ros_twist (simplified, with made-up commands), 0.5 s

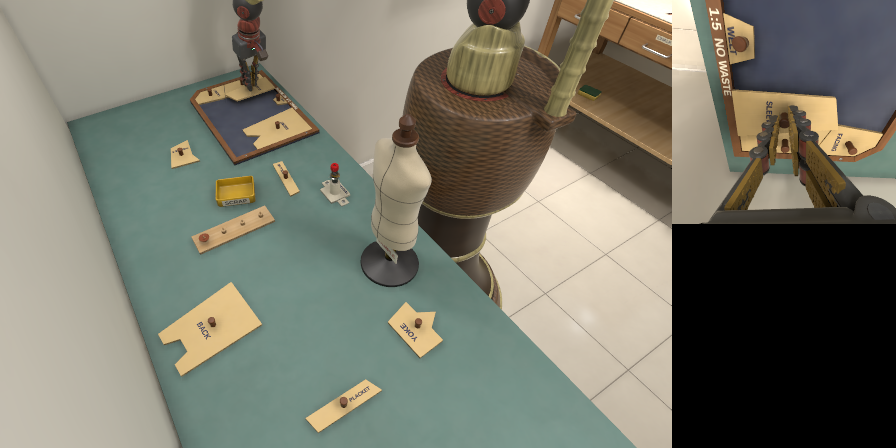R 447 -590 55, 4 -24 -97, 98 20 0, 12. Base. Camera 790 725 852, -29 -59 -75, -89 45 -1

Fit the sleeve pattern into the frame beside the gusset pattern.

twist: {linear: {x: 0.001, y: 0.000, z: -0.023}, angular: {x: 0.00, y: 0.00, z: 0.00}}
gripper: {position: 0.007}
cmd_vel: {linear: {x: 0.000, y: 0.000}, angular: {z: 0.000}}
